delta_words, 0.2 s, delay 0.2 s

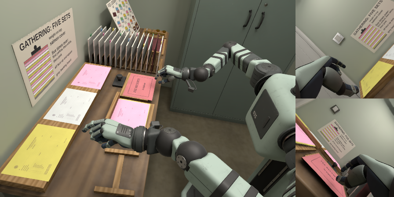R 114 544 823, -68 73 10, -72 -69 10, 7, tips 13 26 104, 13 53 105, 6 37 62, -8 34 55. L -93 444 361, -70 70 11, 69 71 -10, 40, tips 12 -3 104, 13 -75 105, 5 -37 62, -8 -34 55. Base. Camera 610, 7 63 78, 99 -11 0

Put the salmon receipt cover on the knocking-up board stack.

R left 11 down 47 near 1 tipaway 0 close 1t500500500i500500500m500500500r500500500 L left 1 down 1 tipaway 0 open 1t500500500i500500500m500500500r500500500 B500500500
